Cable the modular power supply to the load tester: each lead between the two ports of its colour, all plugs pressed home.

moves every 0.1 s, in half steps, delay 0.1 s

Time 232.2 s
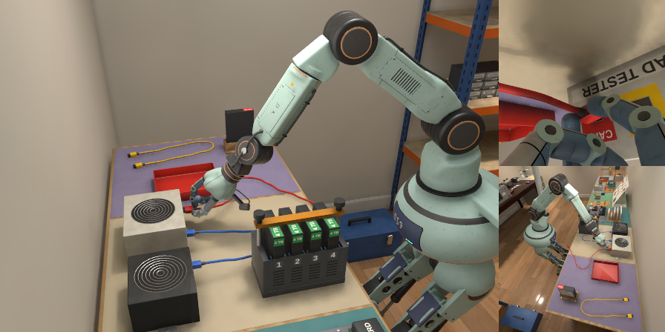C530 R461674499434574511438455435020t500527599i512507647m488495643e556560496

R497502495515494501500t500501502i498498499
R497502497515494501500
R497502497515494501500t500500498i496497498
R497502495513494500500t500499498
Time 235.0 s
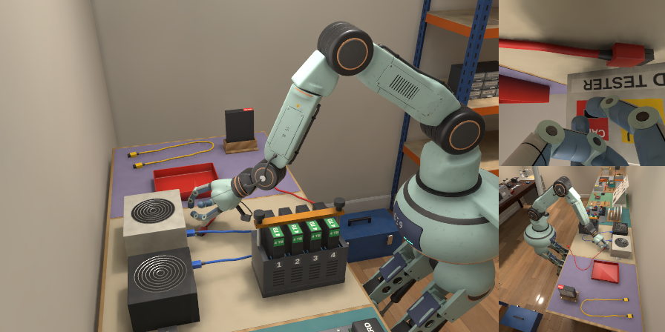C530 R461674498419555520453459422019t500527599i511507646m488505647e553564492

R505492497503508480500
R506490496503510473500t500501501
R506490494501512471500t500501502
R506490494499510470500t500501502
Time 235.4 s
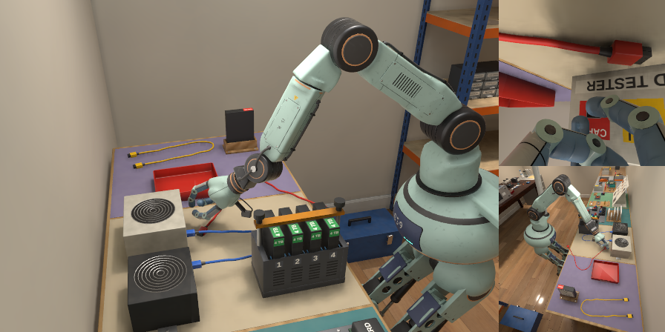C530 R462673498430567527442469425020t500528599i511507646m488505647e556561491

R506490496499508470500
R505492497499506470500t500499498
R506494496497506470500t500499498
R506496496495504471500t500499498
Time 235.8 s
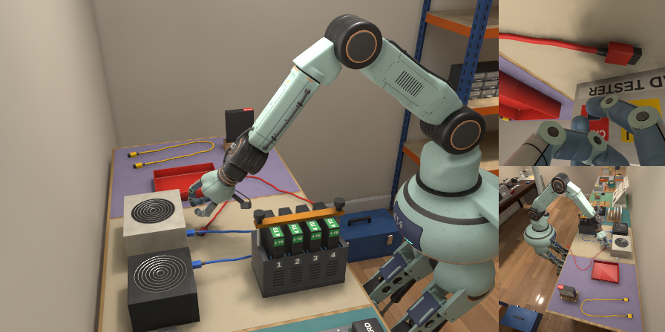C530 R464672498449580530432483429020t500528600i511507646m488505647e556560491

R505498497492500472500
R507500498490498473500
R505500497489494475500
R503500497485492480500t500500501
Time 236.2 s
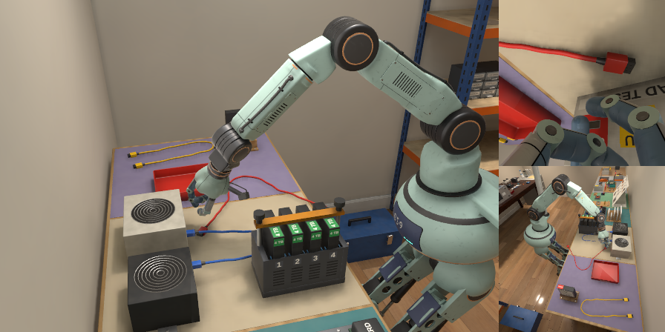C530 R466672496466591525429493429019t500527598i511507646m488505647e555562493

R504502499482490484500t500501502
R504506499482486485500t500501502
R503506499480484489500
R503508499477484492500t500499498
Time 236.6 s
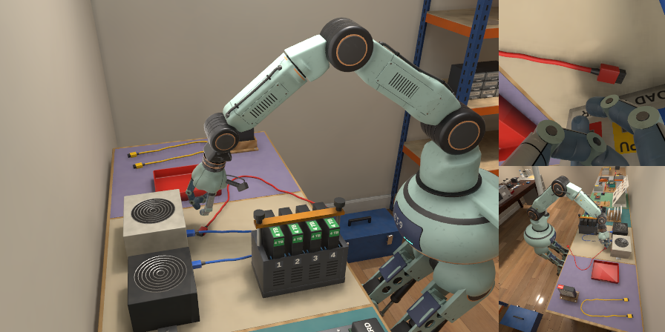C530 R467673495477597510435492424020t500528601i511507646m488505647e553563497

R500508500475482494500t500499498
R500510500474480496500t500499498
R501512498473480499500
R500512500472480501500
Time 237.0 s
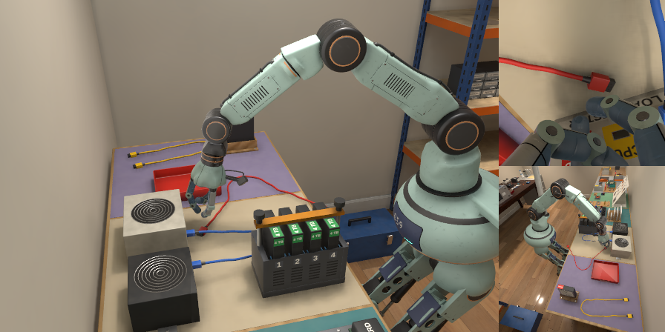C530 R467674494481597488446479419019t500527598i511507646m488505647e551565503

R500512500474480502500t500500501
R498512499473480504500
R498510499475482504500t500501502
R498506499486490504500t500501502
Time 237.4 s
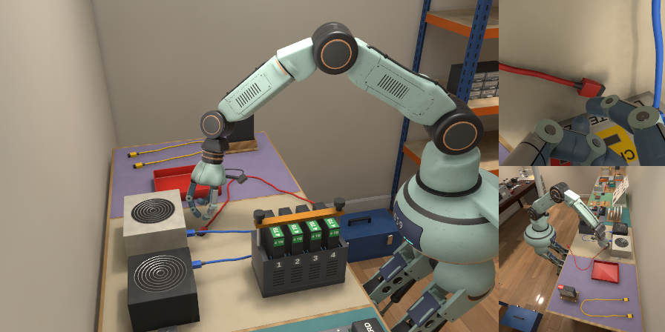C530 R467677493482592466458462417019t500527599i511507646m488505647e549570509

R501502498495496503500
Rt500500498
R500500500t500499498
Rt500499498i505503500m496504500
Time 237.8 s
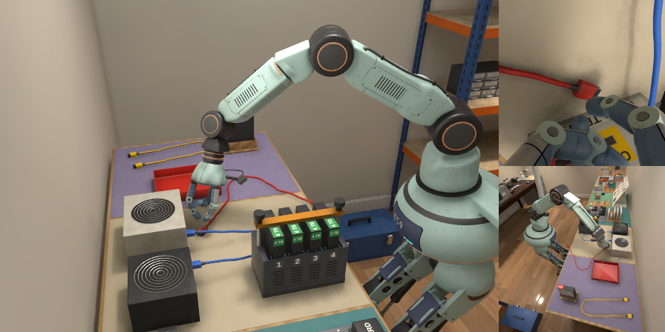C530 R467677493482591462462458418020t500528599i511507646m488505647e548570509

hold
Ri505503500
Rt500500501i506503501m495504500
Ri506503500m494504500
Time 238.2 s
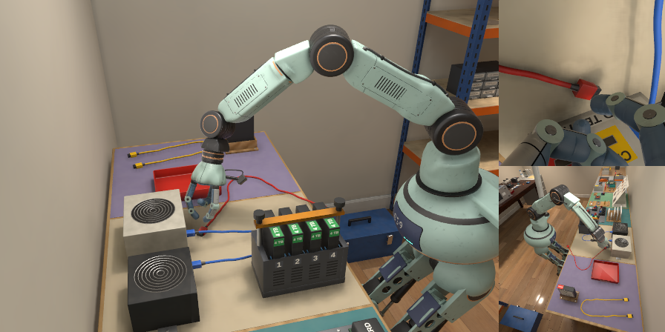C530 R467677493482591462462458418027t500527598i517510646m484509646e548570509

Rt500501501
Rt500501502
Rt500501502i501501500
Rt500501502
hold
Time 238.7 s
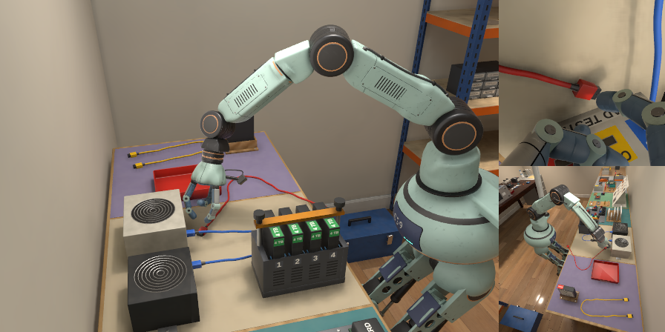C530 R467677493482591462462458418035t500529602i521512646m479512646e548570509

Rt500500501
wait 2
R507522498501498498500
R511542497501496498500
R508542496
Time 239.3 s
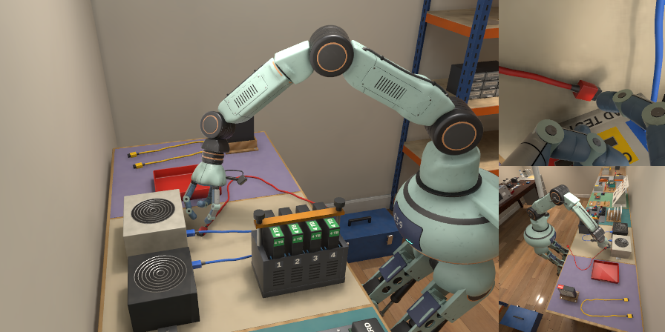C530 R468681493483591462462458417035t500528602i521512646m479512646e547572509

R503530499
R502518501
hold
hold
